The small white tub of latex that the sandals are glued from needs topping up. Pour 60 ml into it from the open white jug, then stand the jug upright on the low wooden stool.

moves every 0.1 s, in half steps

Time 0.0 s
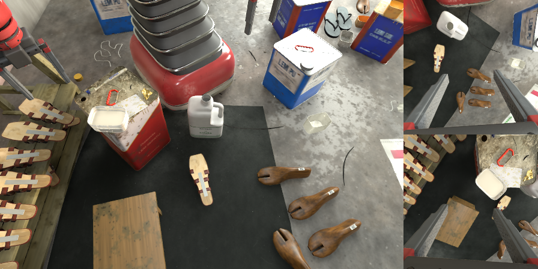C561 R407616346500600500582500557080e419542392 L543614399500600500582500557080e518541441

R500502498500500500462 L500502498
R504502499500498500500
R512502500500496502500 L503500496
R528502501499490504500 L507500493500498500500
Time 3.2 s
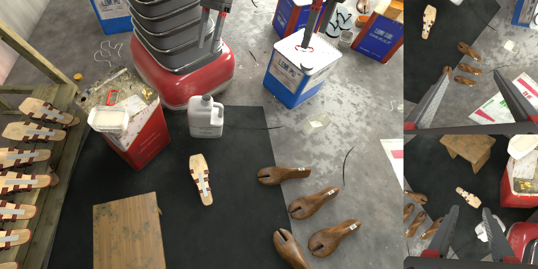C561 R505627392479583449425520563042e470562428 L576610381506599487569505572080e551536434

R552524561497458514500 L530498483
R549524562497458516500 L526500483498496500500
R546526566497458516500 L528498481496496499500
R544526567497458516500 L530496481496494499500
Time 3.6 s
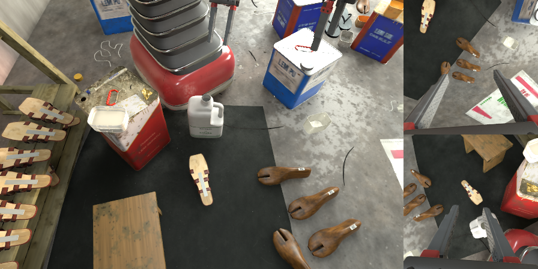C561 R514631403485580442410513541042e476564434 L581609378507599486567506574080e557533432

R540528569497458516500 L529498485496494499500
R538528568497458514500 L525500484
R536530570497460514500 L526498483496496499500
R530528565498464512500 L526496483496496499500
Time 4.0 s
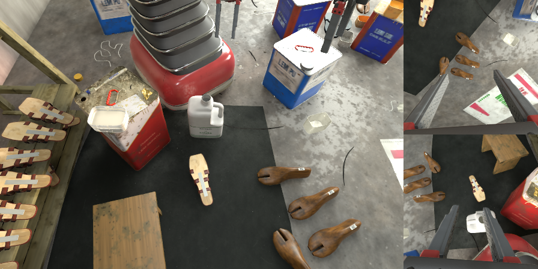C561 R521636416493578437401505516042e480567441 L586609376508598484565507575080e562530431

R524524557498470512500 L521500488498496500500
R518516542499476508500 L514500490498496500500
R513512529499484506500 L510498490
R507508516500490502500 L505500493
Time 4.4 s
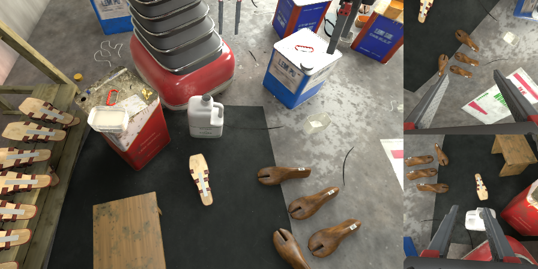C561 R524639423498576436400500503042e483569447 L589609375508598483564508577080e565529430

hold
hold
L500502498
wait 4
R499502496 L501504496
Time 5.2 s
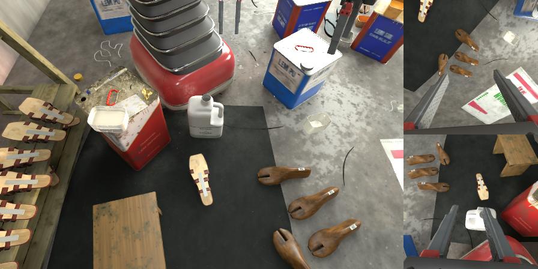C561 R524639424499576436400500501042e483569448 L589609375508598483564508577080e566528430

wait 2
L498502498
hold
L498502498
R500502498 L498504498
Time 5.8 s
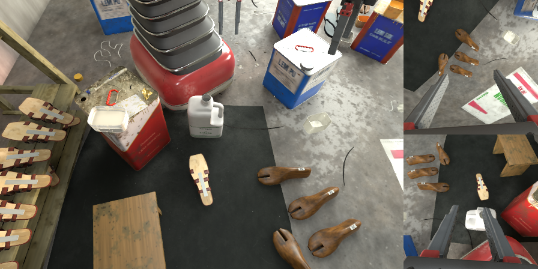C561 R524639423499576436400500501042e482569448 L589609374508598483564508577080e566528430

R500506498 L498508498
R500514500e505512505 L500514498e506510503
R500524500e506524503 L500524498e506520503
R498534500e506534503 L498534498e503534505
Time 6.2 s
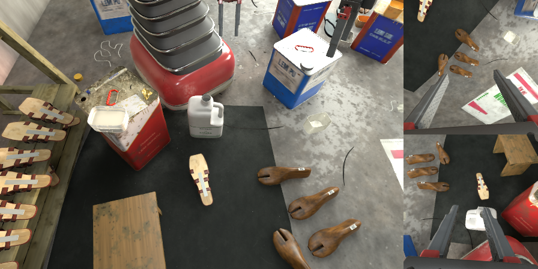C561 R524642424499576436400500501042e483571448 L589611374508598483564508577080e566529429

R498542498e506542503 L498544498e502542502
R500550498e505548505 L498552498e502548502
R500560498e505554507 L500560498e504552501
R500558498e505554507 L500560498e504554503
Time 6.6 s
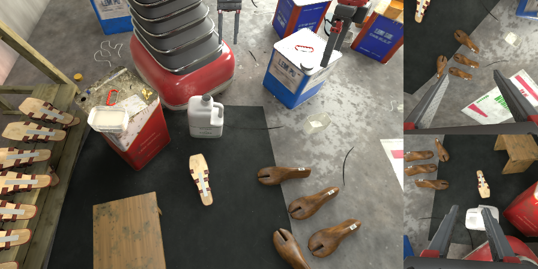C561 R524649424499576436400500501042e483579448 L589619374508598483564508577080e567537429

R498556498e503552505 L500556498e504552503
R500552500e504550503 L501552496e502552502
R500552500e504550503 L501550496e502552502
R500552500e504550503 L501552496e502552502
